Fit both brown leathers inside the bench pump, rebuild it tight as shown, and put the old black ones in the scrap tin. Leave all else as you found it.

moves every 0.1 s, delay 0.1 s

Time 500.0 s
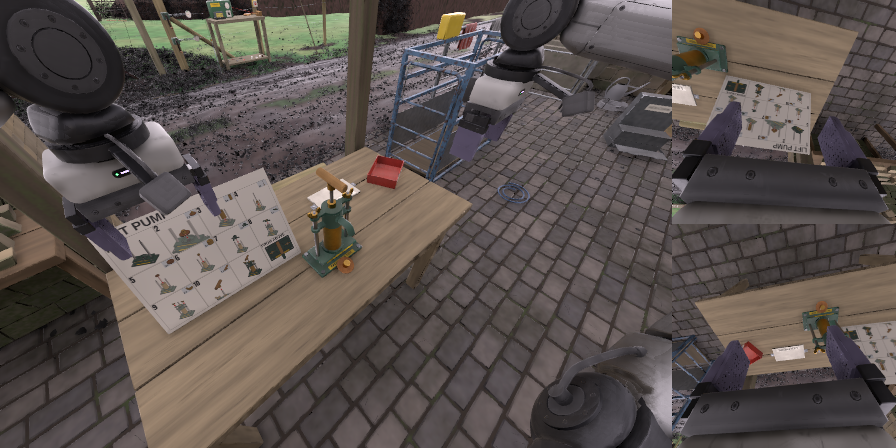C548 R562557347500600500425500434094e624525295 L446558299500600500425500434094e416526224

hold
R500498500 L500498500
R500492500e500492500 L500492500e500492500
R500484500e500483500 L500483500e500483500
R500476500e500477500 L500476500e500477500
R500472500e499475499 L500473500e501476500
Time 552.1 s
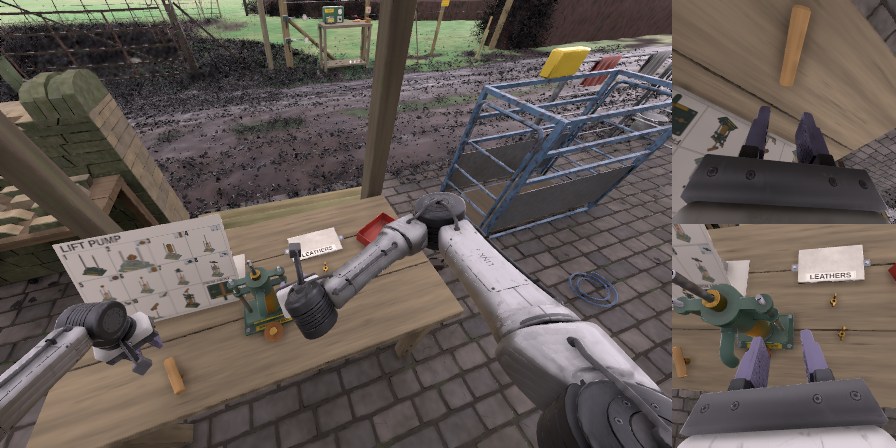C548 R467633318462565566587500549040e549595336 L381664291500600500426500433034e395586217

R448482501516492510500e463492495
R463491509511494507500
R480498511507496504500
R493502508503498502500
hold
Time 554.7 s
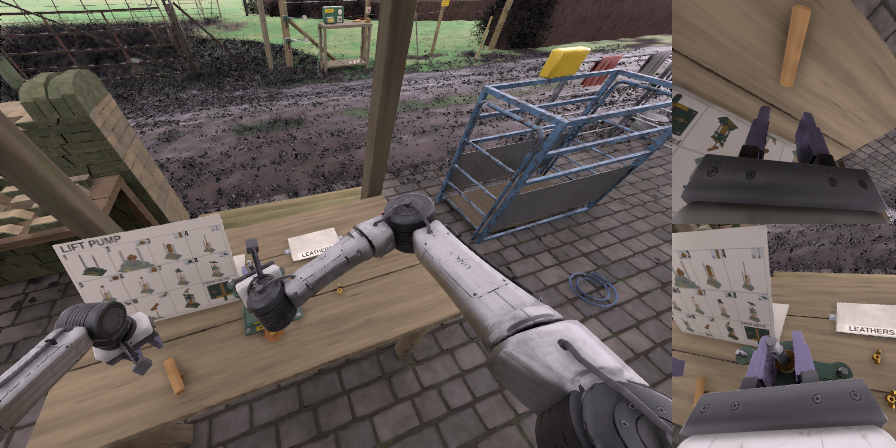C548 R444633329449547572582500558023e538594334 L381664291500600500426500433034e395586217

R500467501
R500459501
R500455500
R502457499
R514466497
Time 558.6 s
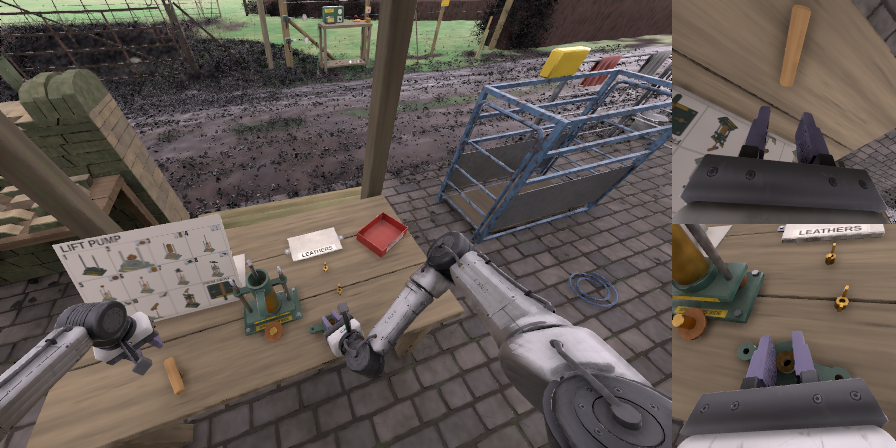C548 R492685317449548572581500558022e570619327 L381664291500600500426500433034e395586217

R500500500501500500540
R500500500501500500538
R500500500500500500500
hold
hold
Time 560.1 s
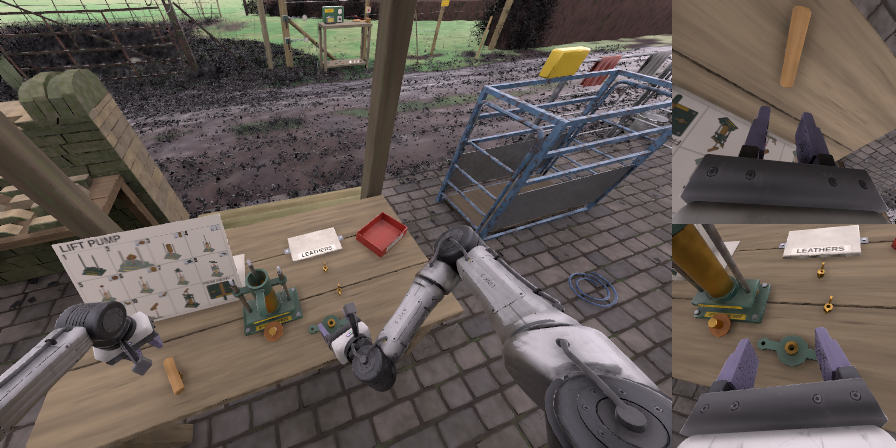C548 R496666309453551572584500555070e573615329 L381664291500600500426500433034e394586217

R468450497493507496500
R461452500493507496500
R456456501492507496500
R452461502492507496500
R448470503492507496500
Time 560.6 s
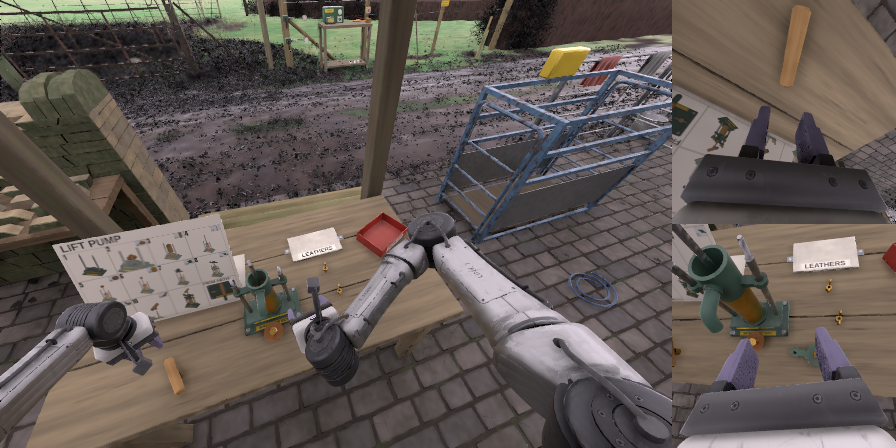C548 R478642308466564569590500544070e555608333 L381664291500600500426500433034e395586217

R444479504492507496500
R446492511492507497500
R453503521493506498500
R468510524494505498500
R483510519496503499500
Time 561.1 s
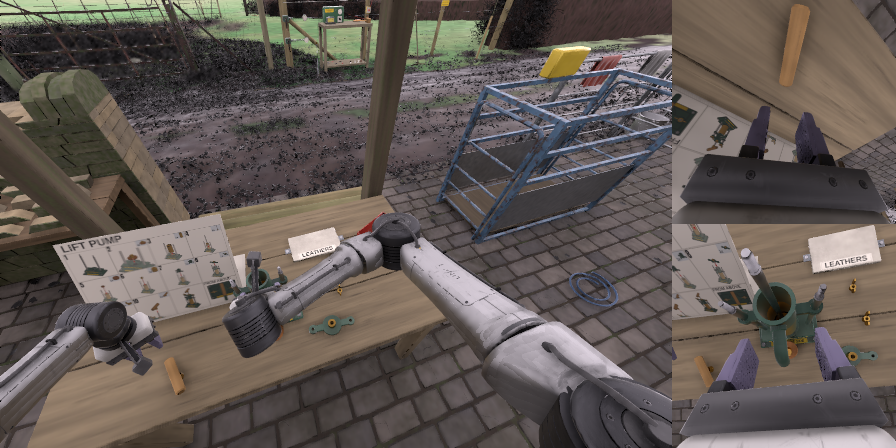C548 R451636314479575563595500533070e532604329 L381664291500600500426500433034e395586217

R494508511
hold
R501502502
hold
hold
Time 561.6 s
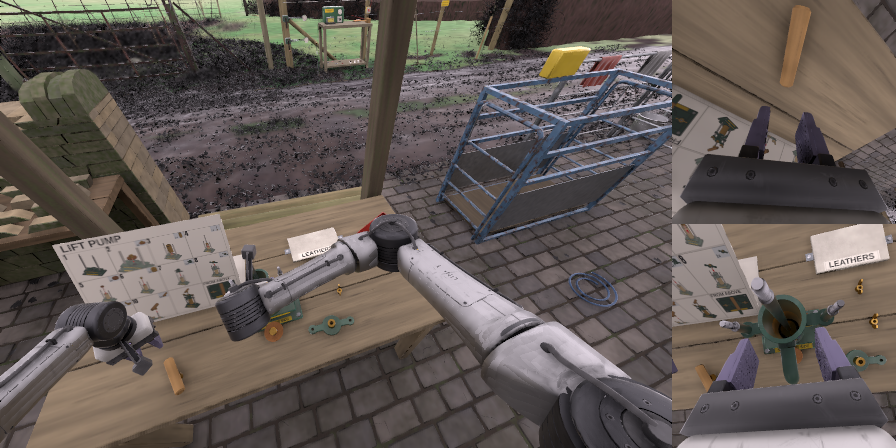C548 R449638318480576561595500531070e530604328 L381664291500600500426500433034e395586217

hold
R497507512
R493514523
R493516525
R494512519500500500500
R497506510
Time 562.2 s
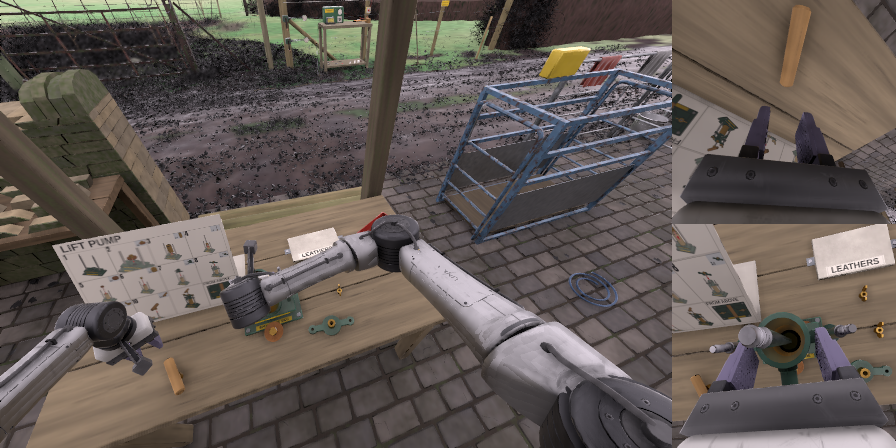C548 R446643326480576561595500531070e531605328 L381664291500600500426500433034e395586217

hold
R500500500
hold
R500500500500500500460
R500500500500500500460
R500500500500500500460
hold
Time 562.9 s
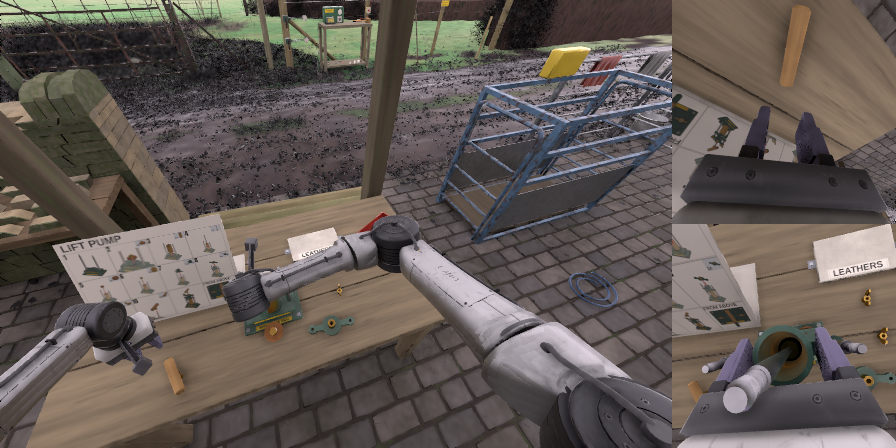C548 R446644328480576561595500531069e532605328 L381664291500600500426500433034e395586217

R500500500500500500460
R500500500500500500490
R500498500500500500490
R500488500500500500490
R500475500
R499460501
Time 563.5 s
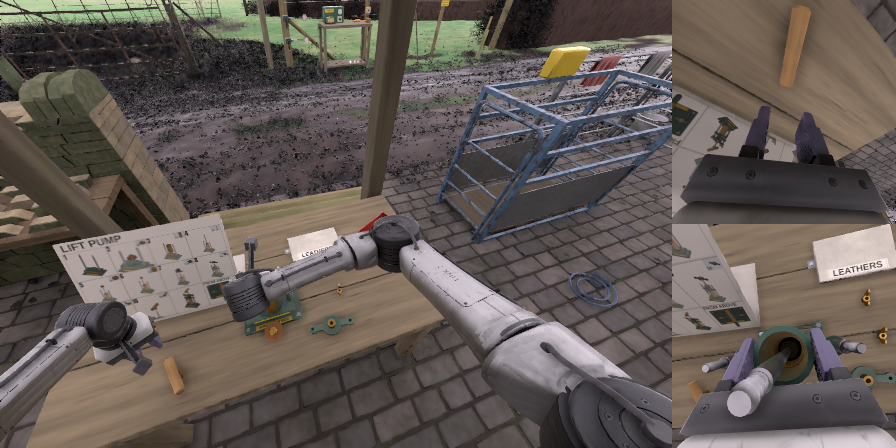C548 R446643328480576561595500531060e531605329 L381664291500600500426500433034e395586217

R499451500
R499447500
R500448500
R500449500
R502451502e497471504
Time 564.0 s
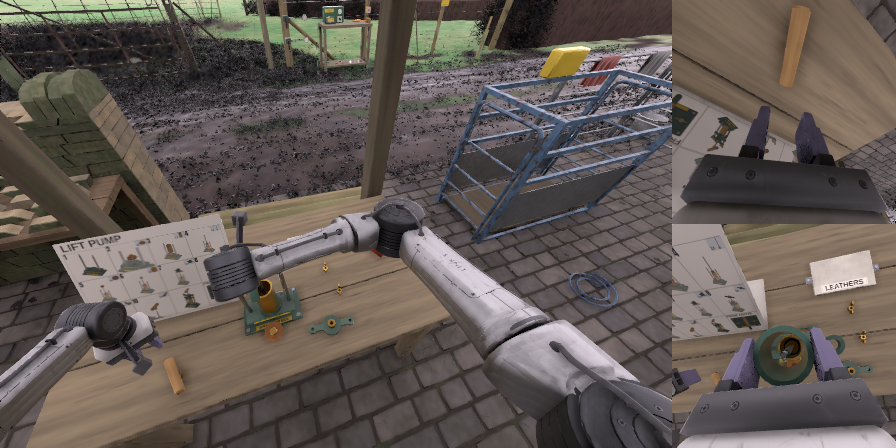C548 R446620328480576561595500531060e530593331 L381664291500600500426500433034e395586217

R516460509500502500500e512465509
R534473518500504500500e532464514
R548497525500505500500e548479515
R553518527499505500500e555498512
R553531527499505500500
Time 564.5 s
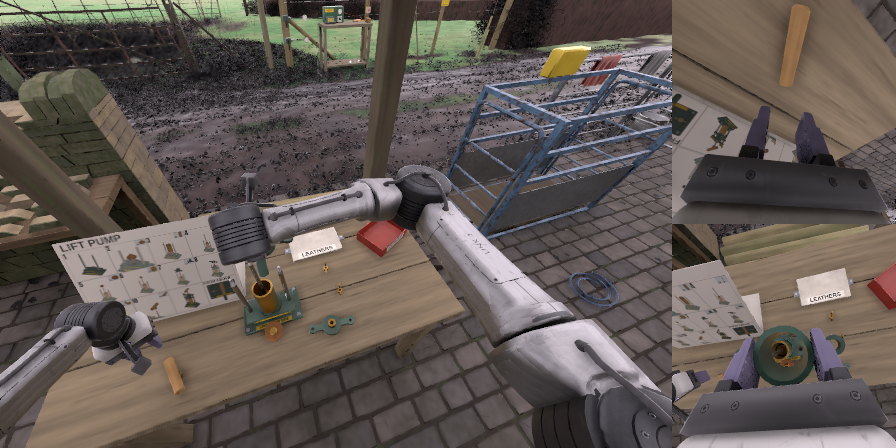C548 R458603334482576563596500527060e541578336 L381663291500600500426500433034e394586216

R551535526500505500500
R549538525500505499500
R548541524500505499500
R545543523500505500500
R544545522500505500500
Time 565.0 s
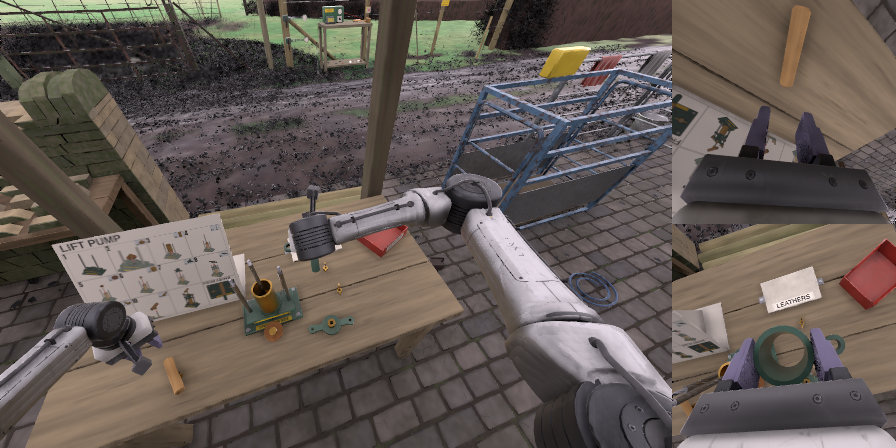C548 R484623347488576564598500518060e569586338 L381664291500600500426500433034e394586217

R542546521499505500500
R541548521499505500500
R539549520500505500500
R538550519500504500500
R535553517500504500500
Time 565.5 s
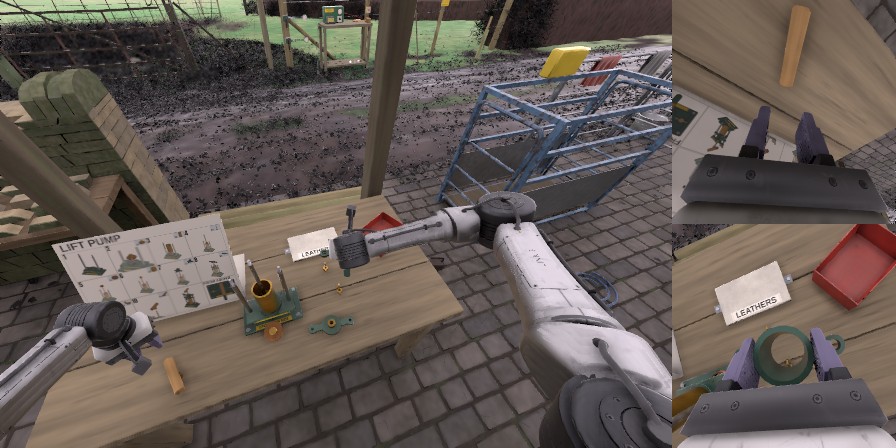C548 R508651360494576565600500509060e591595332 L381664291500600500426500433034e394586217

R531554515500505499500
R523550511500505499500
R514543507499503500500
R505531503
R501520501500501500500
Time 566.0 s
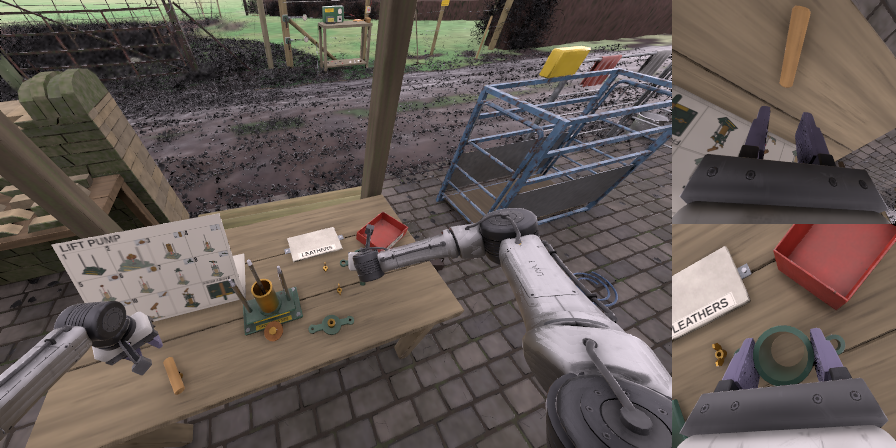C548 R520676366499576565600500502060e593602329 L381664291500600500426500433034e394586217

R499511500
R499507500
R500503500
hold
hold
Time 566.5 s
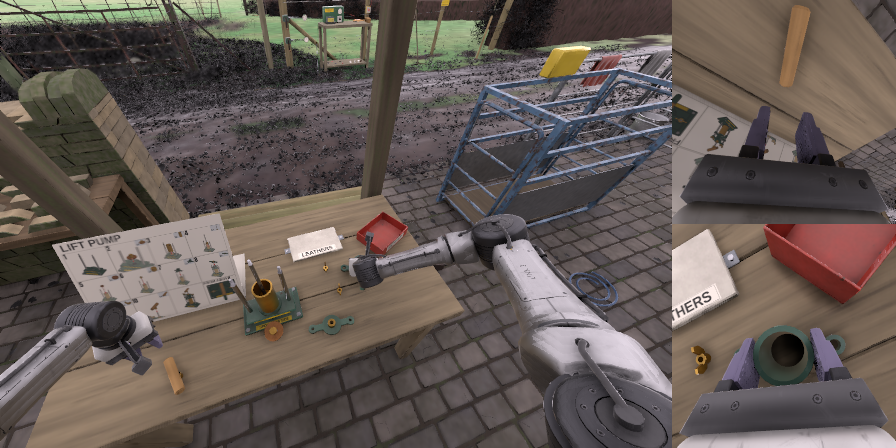C548 R521683366499576565600500501060e591605329 L381664291500600500426500433034e395586217

hold
R500500500500500500511
hold
hold
hold
hold
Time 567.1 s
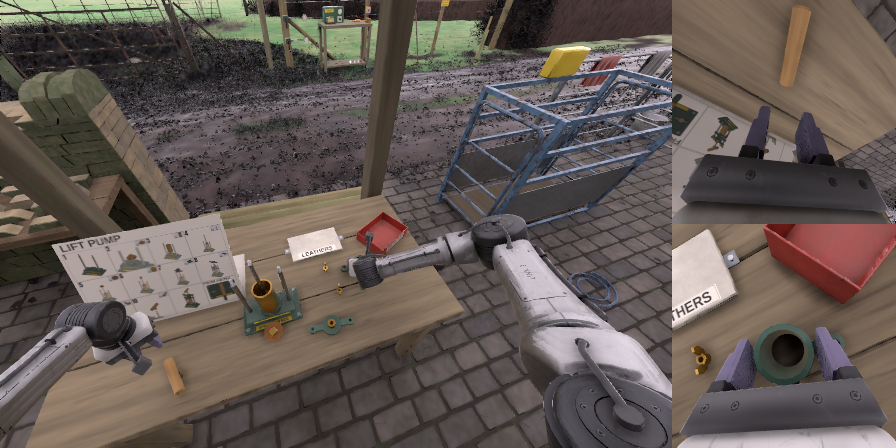C548 R521683366499576565600500501071e591605329 L381664291500600500426500433034e395586217

hold
R500495495
R500486486
R500478478
R501473472
R495467471498499500500
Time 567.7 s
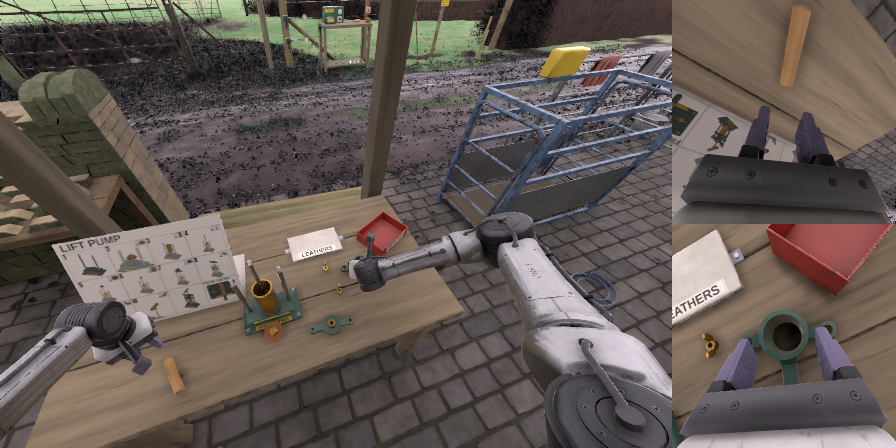C548 R521675358499576565600500501071e594602329 L381664291500600500426500433034e395586217

R484460474494497500500
R470455483492496500500
R458456493491495499500e474484513
R450458501490495499500e464487514
R447460507490495499500e460488513
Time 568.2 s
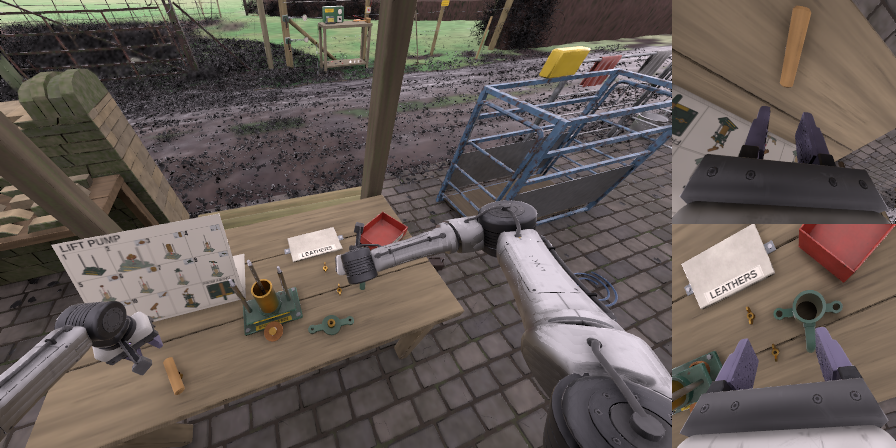C548 R507655350496583555600500508071e590597332 L381664291500600500426500433034e394586217

R447461506490495499500
R447461503491495499500
R448461498491495499500
R449460491491495499500
R451459484491495499500
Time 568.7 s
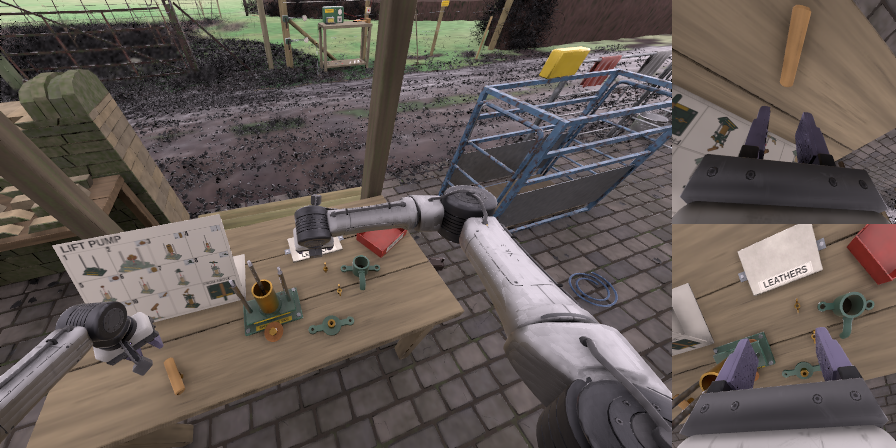C548 R480635351493592540599500516071e567591337 L381664291500600500426500433034e395586217

R453460477491495498500
R456461472491495498500
R458462466491494498500
R460469464491495498500e453484491
R460480463492495498500e454488488
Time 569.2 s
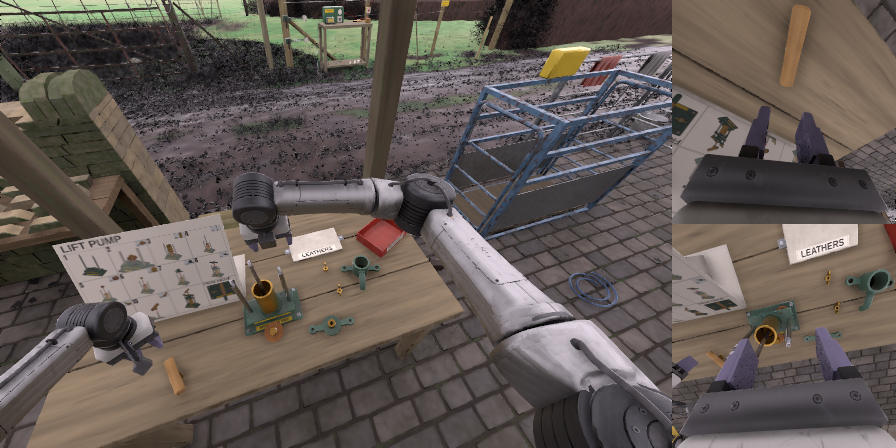C548 R457615337494597523597500526071e542583336 L381664291500600500426500433034e395586217

R468494470493496498500e466496489
R483507483495497499500
R496512495
R500507499
R500502500500500500500
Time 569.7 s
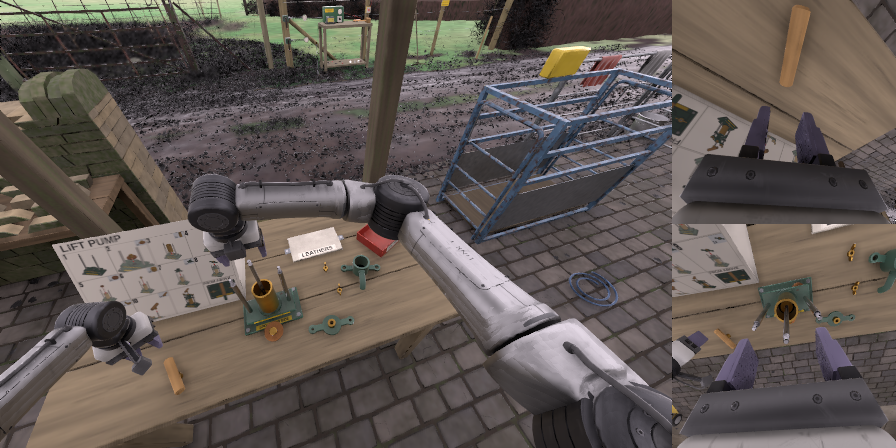C548 R446614327495599514595500531071e528581332 L381664291500600500426500433034e394586217

hold
hold
R501511500500500500460
R501522500500500500460
R501530499500500500460
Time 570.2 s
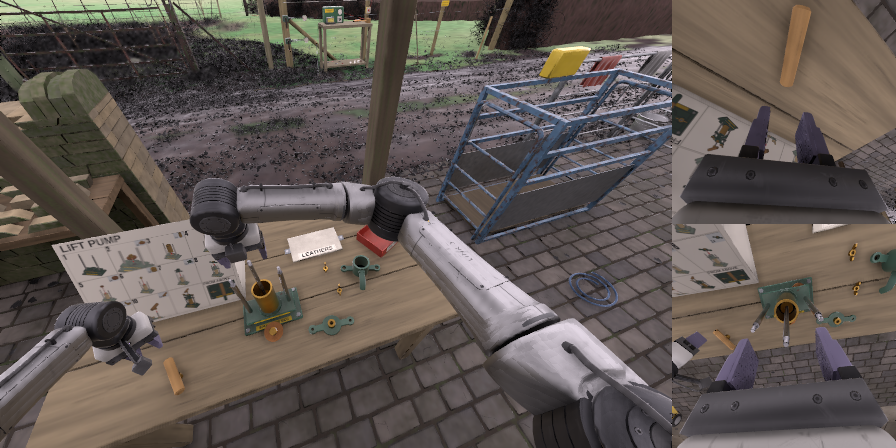C548 R446617327495599514595500531070e528582332 L381664291500600500426500433034e395586217

R501529499500500500464
R501523499
R501516500
R500508500
hold
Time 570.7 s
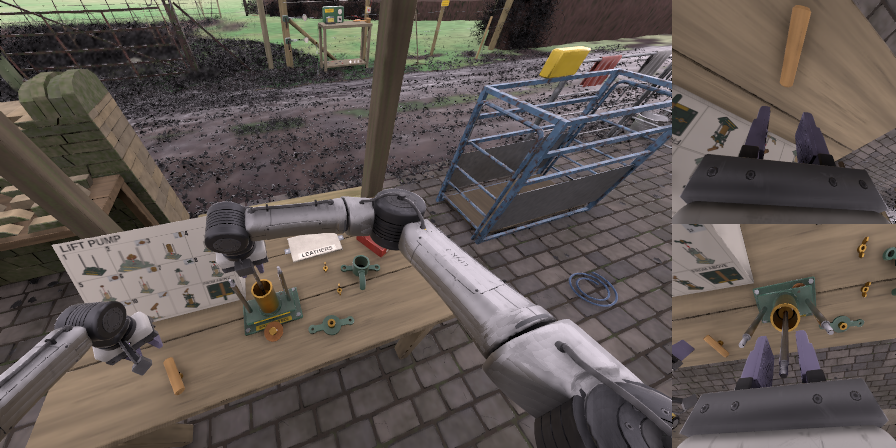C548 R446629327495599514595500531030e529590332 L381664291500600500426500433034e395586217

hold
R500500500
hold
hold
R500500500500500500470
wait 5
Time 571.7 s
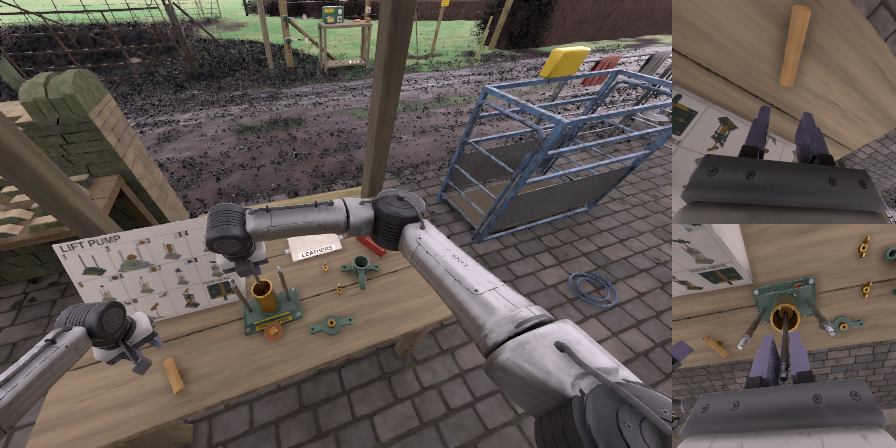C548 R446629327495599514595500531012e529590332 L381664291500600500426500433034e395586217

hold
hold
R500494500
R500483500
R500468500
R499456500
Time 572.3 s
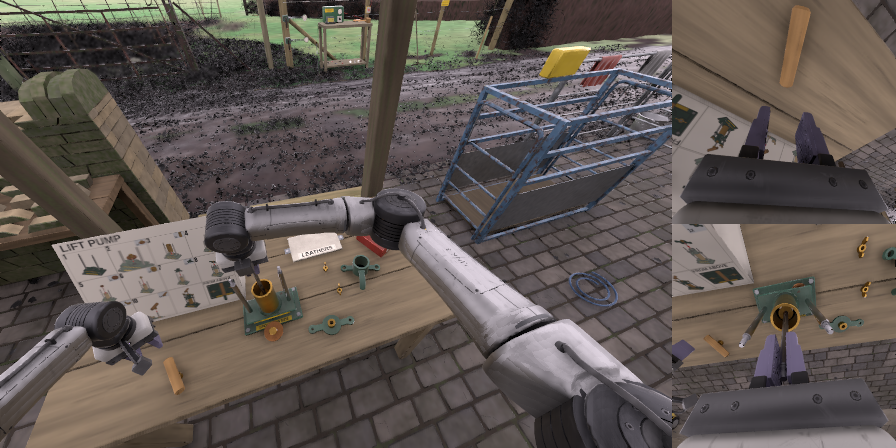C548 R446625327495599514595500531010e529587332 L381664291500600500426500433034e394586217

R499451501
R500450500
R498456491e494468500
R493465476e490464496
R487484461e483470492
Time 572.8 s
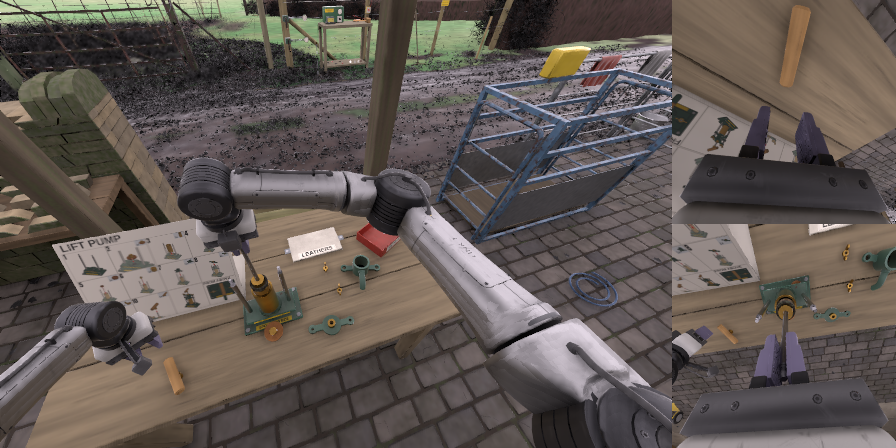C548 R446602324496599514595500531010e526572332 L381664291500600500426500433034e395586217

R484510451e477489489
R478529452e472506486
R470537460
R460538474
R452537488
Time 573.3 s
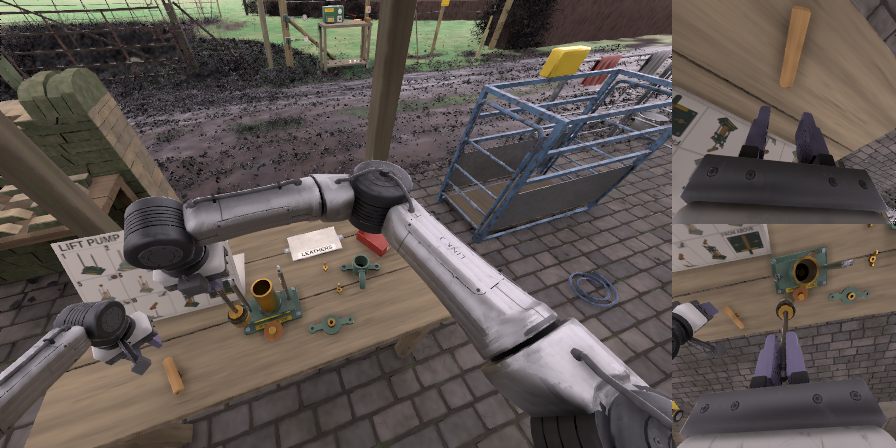C548 R434611302495599514595500531010e510573323 L381663291500600500426500433034e394585217

R449539500
R451542506
R461544507
R475543505
R488537503
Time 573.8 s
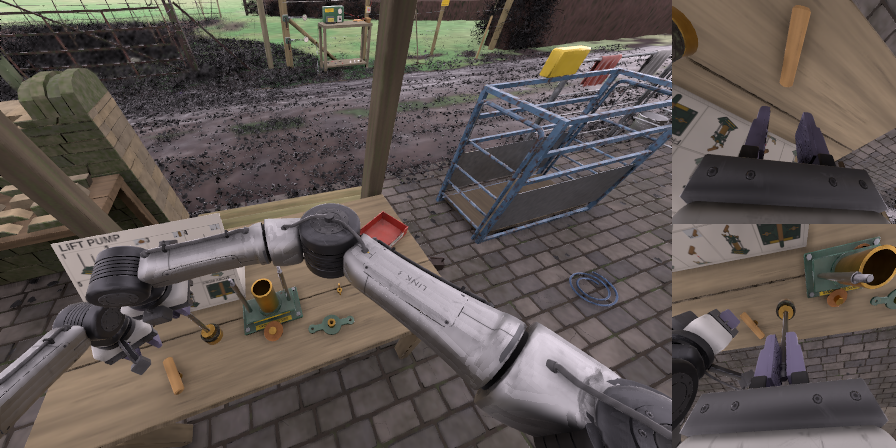C548 R412630302495599514595500531010e495583310 L381663291500600500426500433034e394586217

R496527502
R499516502
R500509502
R500504501
R500501501
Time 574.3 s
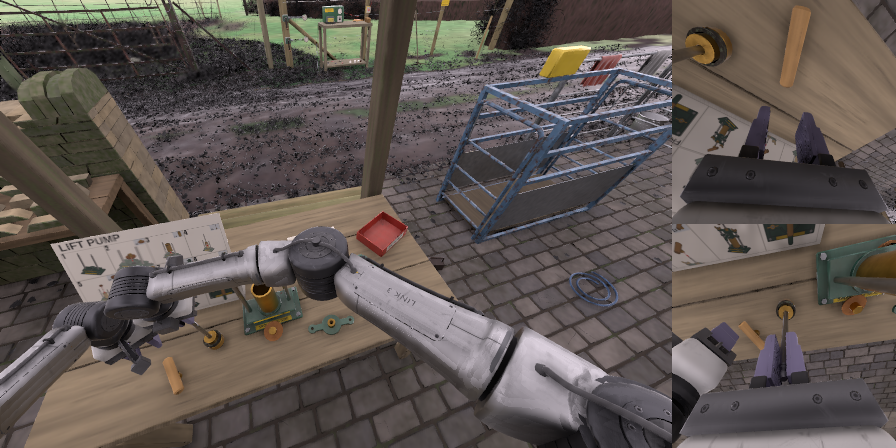C548 R409644303495599514595500531010e492590306 L381663291500600500426500433034e394586217

hold
hold
hold
R500499500500500500511 L500500500500500500536
hold
hold
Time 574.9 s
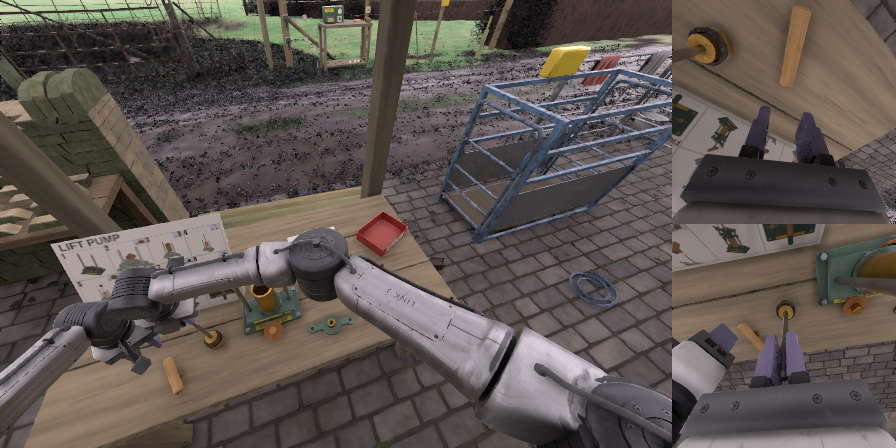C548 R409645303495599514595500531010e492591306 L381663291500600500426500433034e394586217

hold
hold
R500501500 L500500500
hold
hold
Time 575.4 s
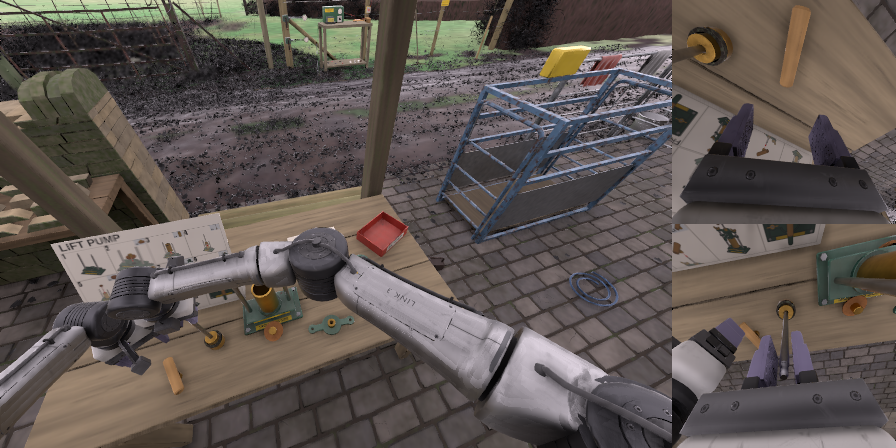C548 R409644303495599514595500531021e492590306 L381663291500600500426500433070e394586216

R500494500 L504500498497496497500
R500484500 L513500495493489493500
R500473501 L522500492489482488500
R500466501 L529499491487477483500
R501462508 L533499490487474479500e505509503
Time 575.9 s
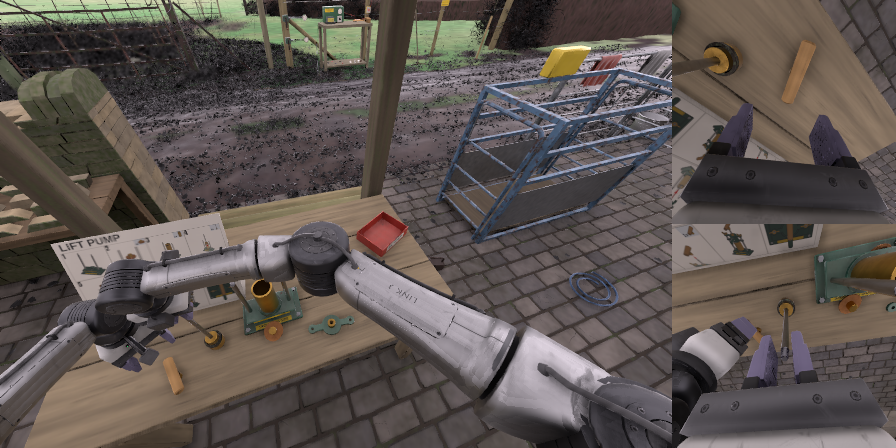C548 R409637303495599514595500531021e492588307 L387663288513599490440500420070e396587218

R503460522 L535499490488473477500
R505465538 L535498492491473476500
R507476549 L535499494493473475500
R506485545 L535498495496473475500
R505492531 L534498497498473474500
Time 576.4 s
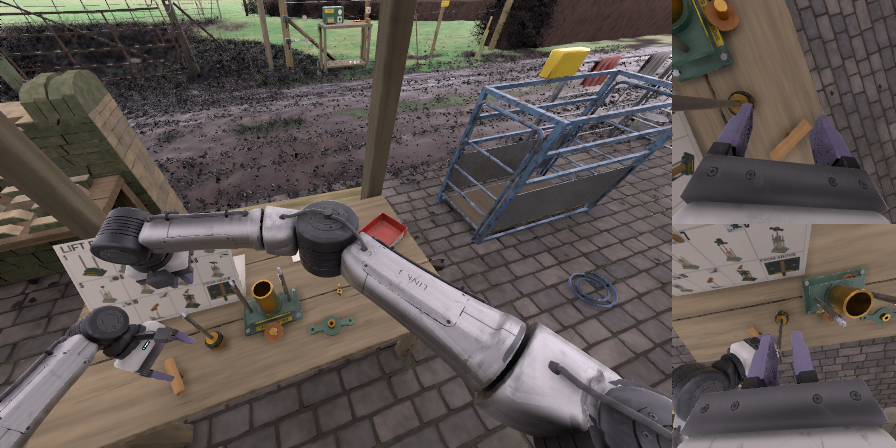C548 R411621319495599514595500531021e495579311 L405664284558581491485500401070e395595215

R502496516 L533497498501472474500e489521466
R501499506 L533497500503472474500
R500500501 L533496502506472475500
L532497503509473476500
L533497506509470482500
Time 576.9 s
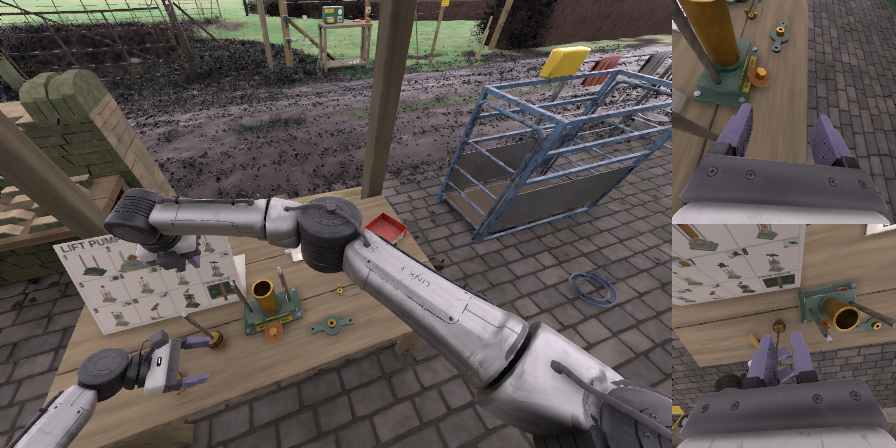C548 R412619326495599514595500531021e496577312 L424662285583543535539500408070e391611193

L534499509507466489500
L534499514504465495500
L532500517502466499500
L529499520501466500500
L526499524501466500500
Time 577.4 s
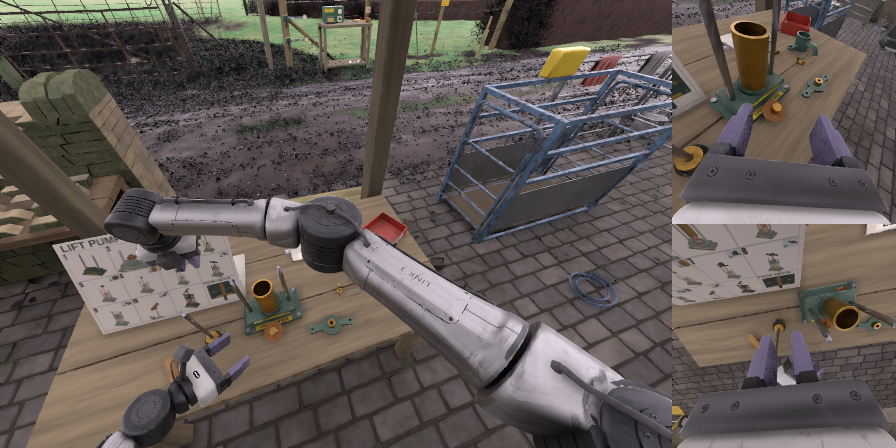C548 R412619325495599514595500531021e496577312 L440661291556532576581500441070e392618182

L523500527501466500500e507495539
L520501531501464501500
L517502532500463501500
L511501534499464501500
L503501533499467500500e537521543
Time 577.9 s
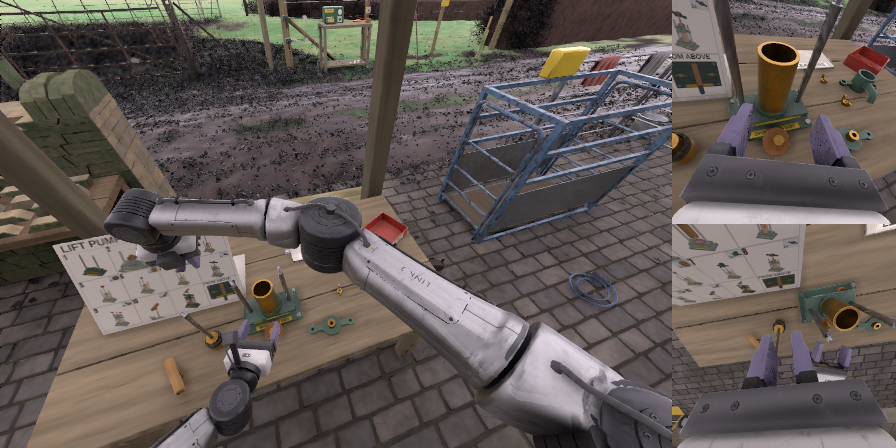C548 R412620325495599514595500531021e496577312 L451662306500531595600500500070e398620201

L497500525500476500500
L495500515500485501500
L495500506500492501500
hold
hold
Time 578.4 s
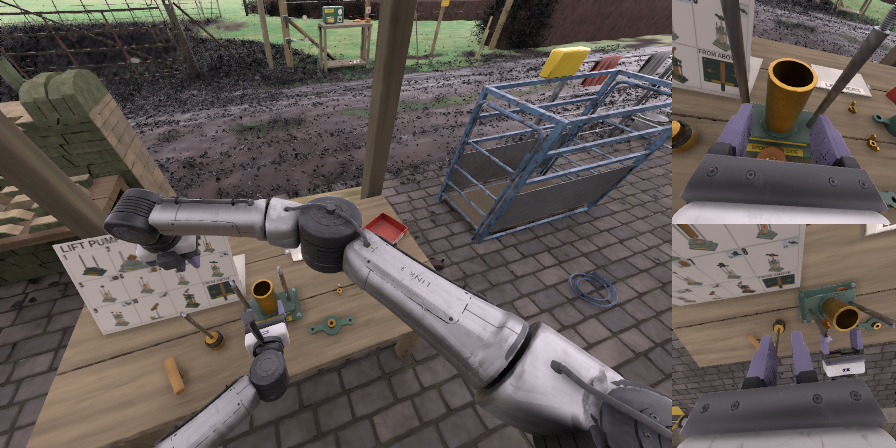C548 R412619325495599514595500531021e496577312 L450662315470531590595500532070e411627214

hold
L497500511
L494500522
L492500530e508493518
L492501529e508492518
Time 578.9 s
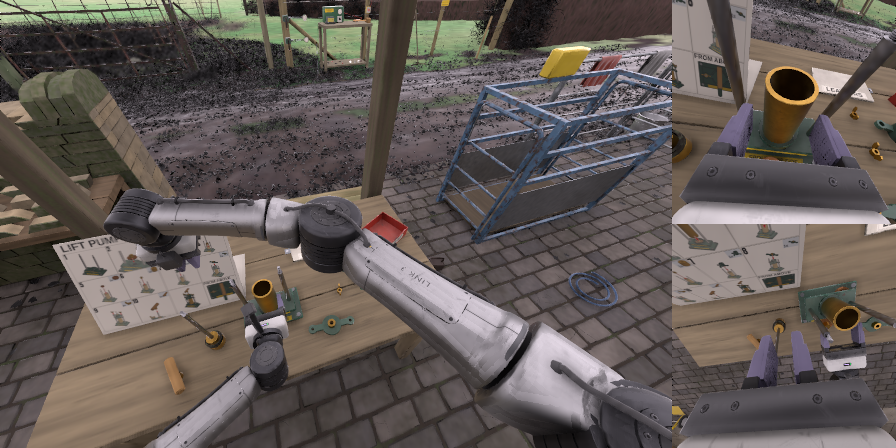C548 R412619325495599514595500531021e496577312 L448662321470531590595500532070e413626216

L493500523
L496501515
L498501507
hold
hold
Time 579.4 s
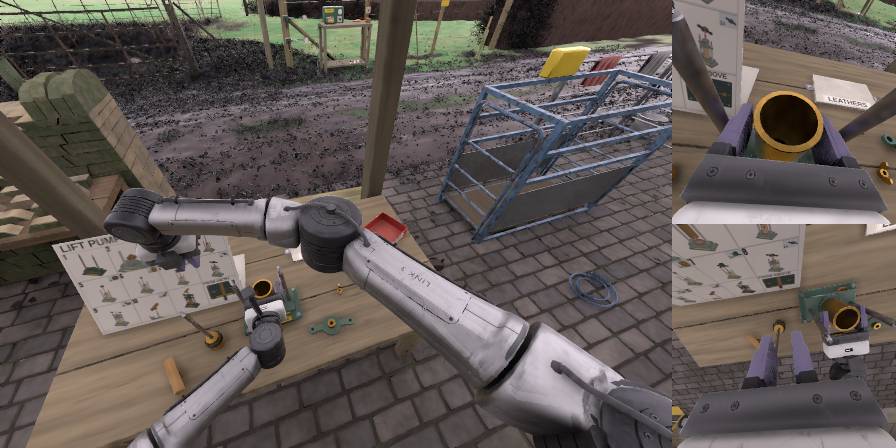C548 R412619325495599514595500531021e496577312 L446662330470531590595500531070e416624223

hold
R500500500500500500510 L500500500500500500460
L500500500500500500460
L500500500500500500460
hold
L500500500500500500460
L500500500500500500490
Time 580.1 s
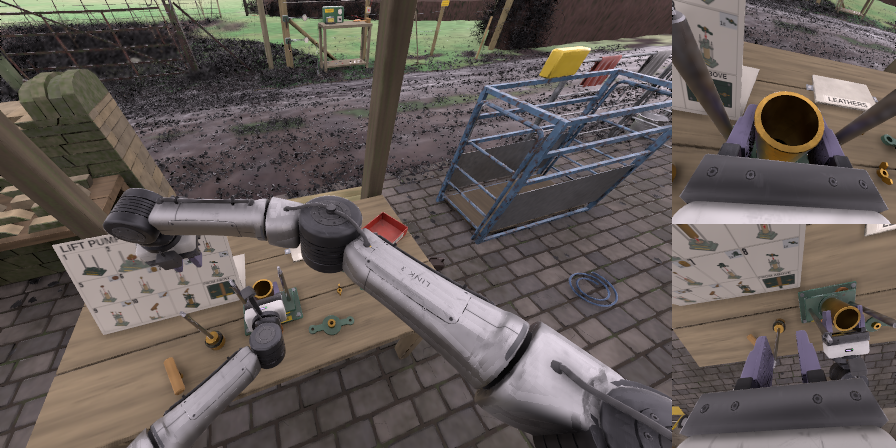C548 R412619326495599514595500531031e496577312 L446662330470531590595500532058e416624223

L500497500500500500490
L500491500500500500490
L501484500e498501497
L501479502e502512490
R507503501503499501500 L504482489e501519481
R521510501507498502500 L510487467
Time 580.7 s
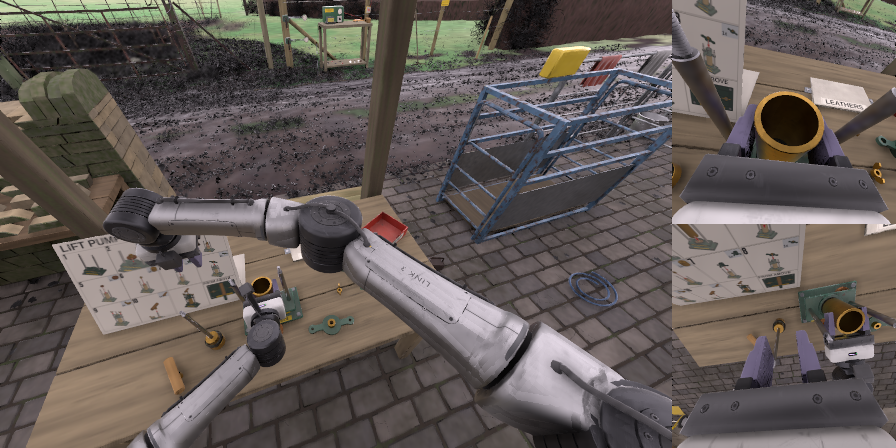C548 R412619325495599514595500531031e496577312 L446657330470532590595500531058e416626221

R534517498512497504500 L511493449
R542521491514495505500 L505496442e479508460
R543524483516494506500 L493496441e475503454
R538528474517495507500 L477497442e471497448
R532534472517495508500 L464499445e469490442
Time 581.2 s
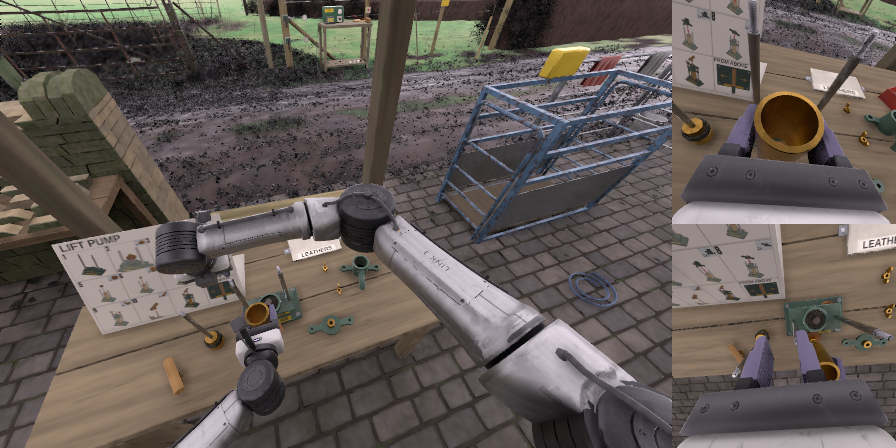C548 R429628322487593534593500537031e514581326 L448653306470532590595500531058e408632203

R526544483517496508500 L452499452e469483441
R525550498518496508500 L444498462e472477444
R528550510518496508500 L437499474e476474451
R527546516517496508500 L433498484e481473460
R517544520516496508500 L431499491e485474469
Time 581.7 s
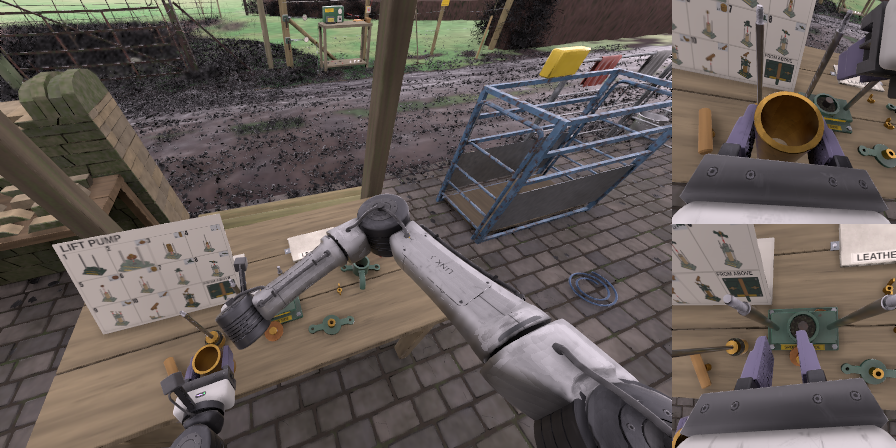C548 R444650316470575559590500544031e525593330 L424653283470532590595500531058e394623174

R505539519513497507500 L432498496e488477478
R498527515509498505500 L433498499e491481486
R496514508505498503500 L442498501
R497505504 L460498502
L479499502
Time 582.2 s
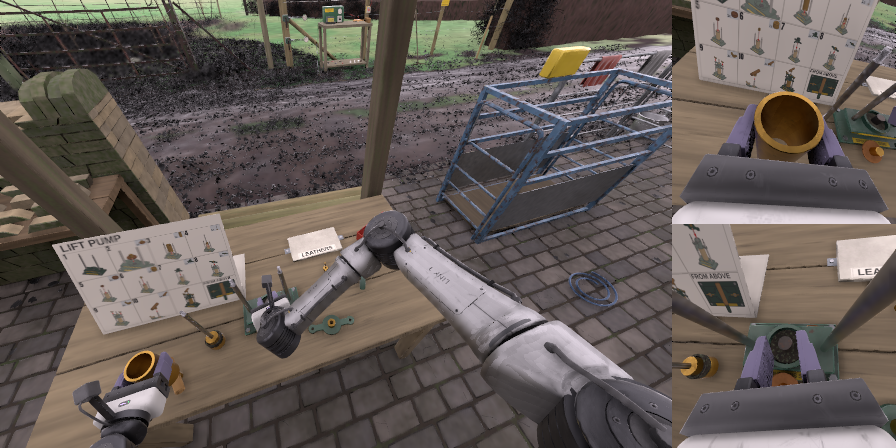C548 R448667324460558571587500549031e529603329 L390654281470531590595500531058e388613164

L493499501
hold
L500498500
hold
hold
hold
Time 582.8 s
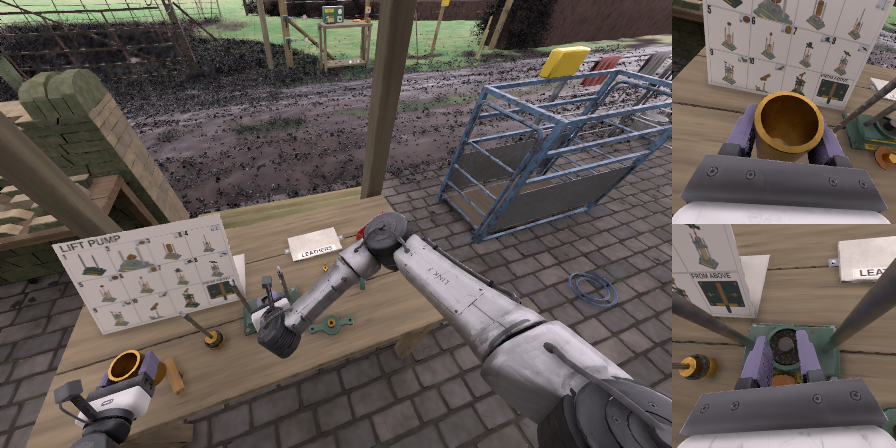C548 R448667324460558571587500549031e529603328 L385654282470532590595500532058e388612164

R499499501 L499498501
hold
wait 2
R495511506
R492521512
R492522512
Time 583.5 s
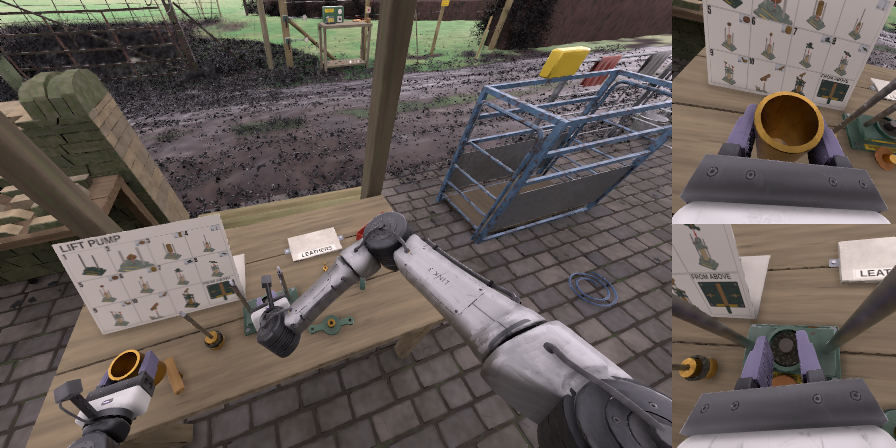C548 R447668325460558571587500549031e529604328 L384654282470532590595500532058e387612164

R494515509
R497508505
hold
hold
hold
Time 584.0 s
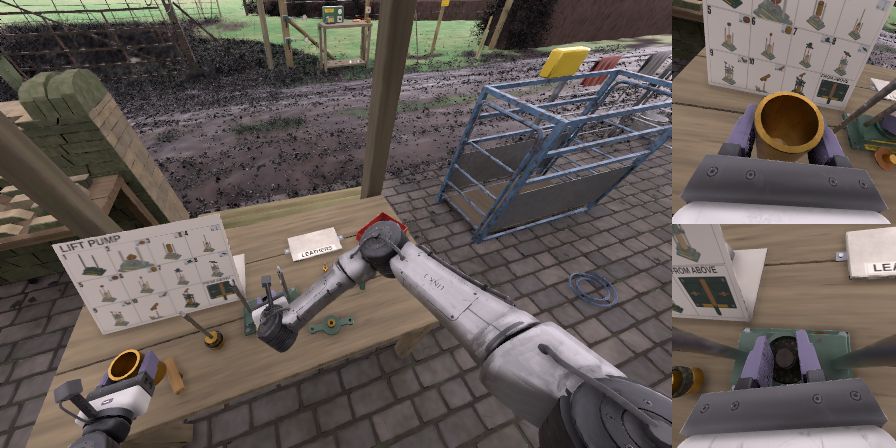C548 R445676329460558571587500549031e527607326 L384654282470532590595500532058e387612164

R499499501500500500484
hold
hold
hold
hold
hold
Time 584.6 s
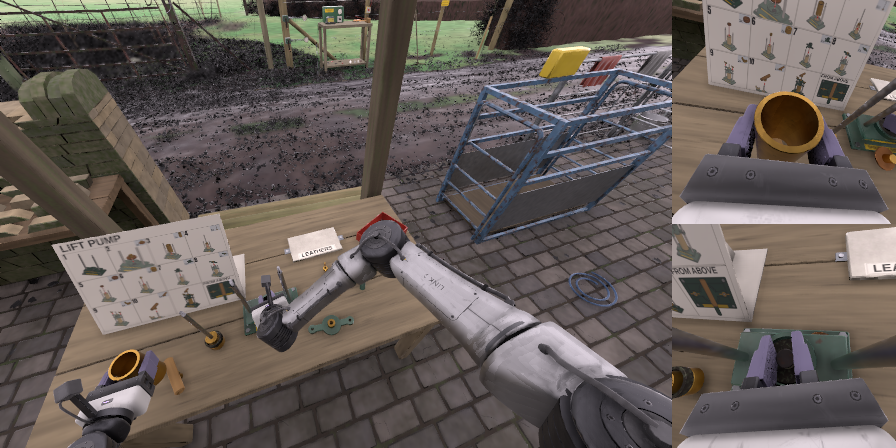C548 R445675329460558571587500549021e527607326 L384654282470532590595500532058e388612164

R499495500
R499486500501500500494e499489504
R502473497501503500500
R505461492500507500500
R516463482500511500500
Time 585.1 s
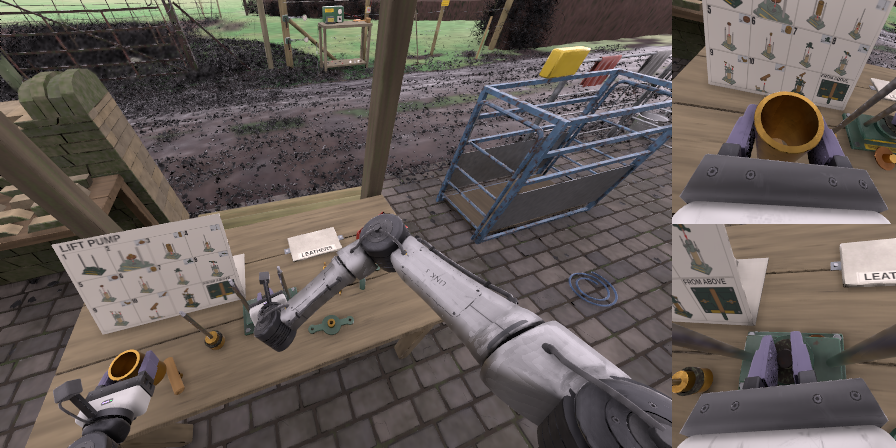C548 R446668328462557572588500547019e527604327 L384653282470532590595500532058e387612164

R531476470500513500500
R545490478500514500500
R553497504500515500500e527501509
R556499531500516500500
R554499545501516500500
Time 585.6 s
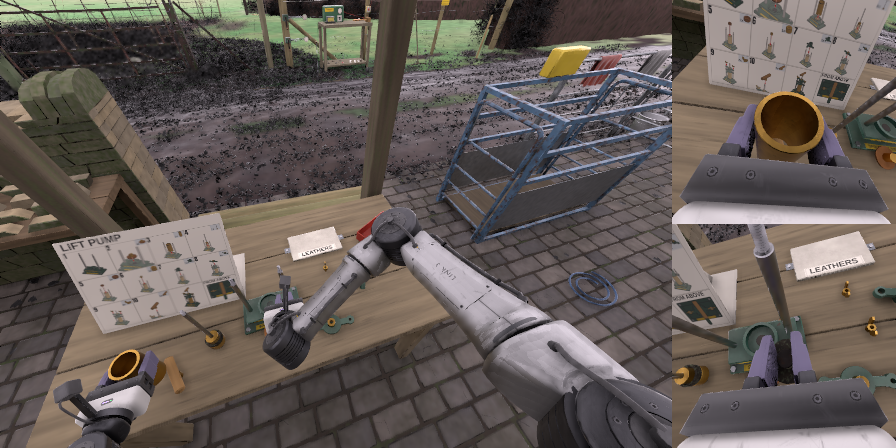C548 R465659322480558579597500525019e533602331 L384654282470532590595500532058e387612164

R550499548500516500500
R547499549500515500500
R545499550500515500500
R544499552501515500500e538488505
R544498551500515500500
